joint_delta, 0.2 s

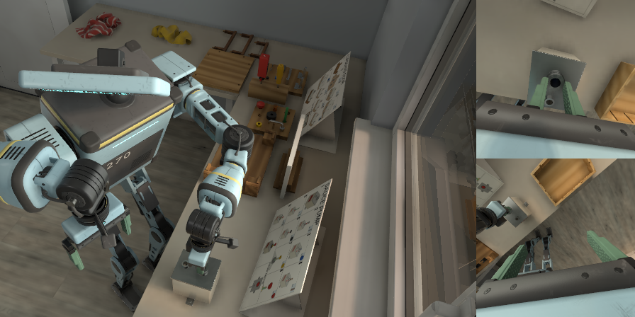R joints 0 141 39 91 136 -93 30, 450 -309 455, 0 0 -100, 0 -100 0, 110. L joints 109 -3 -90 67 87 -88 96, 516 -72 144, 0 0 -100, 44 -90 1, 28. Torso joints 445. Base. Camera 935 -489 1234, -42 54 -72, 74 67 7

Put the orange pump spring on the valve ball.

R500500500500500500501500 L509517508525506489508500 B500500500
